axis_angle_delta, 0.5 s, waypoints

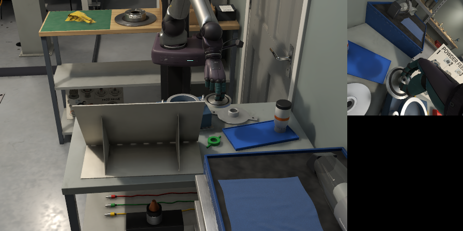R 676 218 163, 0 0 -100, 99 17 0, 17, tips 15 30 124, 23 63 125, 5 62 125, -10 41 57, -21 41 52. Base. Camera 2093 168 958, -84 -7 -53, -8 100 0

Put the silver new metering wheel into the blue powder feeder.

position: -4.4 -11.8 -1.3; rotation: -0.10 0.08 0.99 0.5; gripper: 0.3; thumb: 0.1 1.9 -0.6; index: -0.2 -1.0 -0.3; middle: 0.0 -1.0 -0.4; ring: 0.0 0.2 -0.1; little: 0.0 0.1 -0.1
base: 0.0 0.0 0.0
